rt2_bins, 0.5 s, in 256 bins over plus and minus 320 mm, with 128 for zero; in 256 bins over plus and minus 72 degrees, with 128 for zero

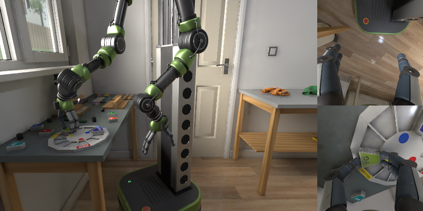R 472 -1 776, -1 2 -100, -51 86 2, 46, tips 0 -32 145, 12 31 147, -12 31 147. L 112 219 683, 0 0 -100, -100 5 0, 126, tips 0 75 145, 12 -74 147, -12 -74 147. Base. Camera 477 864 1089, -47 -84 -26, -87 49 -1

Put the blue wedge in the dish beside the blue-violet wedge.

0 149 97 141 128 128 165 37 128 116 128 128 140 128 128 140 128 128 128 128 128 128 128 0 128 128 128 128 128 128 128 128 128 128 128 128
